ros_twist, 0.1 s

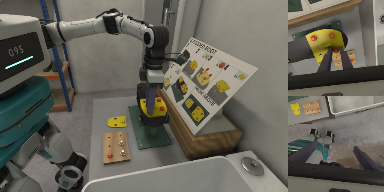R 236 -229 446, 0 0 -100, 0 -100 0, 128. L 536 92 179, 0 0 -100, 23 -97 0, 27. Base. Camera 549 -387 536, -7 84 -54, 99 12 6

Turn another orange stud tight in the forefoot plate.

right_twist: {linear: {x: 0.000, y: 0.000, z: 0.000}, angular: {x: 0.00, y: 0.00, z: 0.00}}
right_gripper: {position: 0.128}
left_twist: {linear: {x: 0.001, y: 0.005, z: 0.051}, angular: {x: 0.00, y: 0.00, z: 0.81}}
left_gripper: {position: 0.027}
cmd_vel: {linear: {x: 0.000, y: 0.000}, angular: {z: 0.00}}
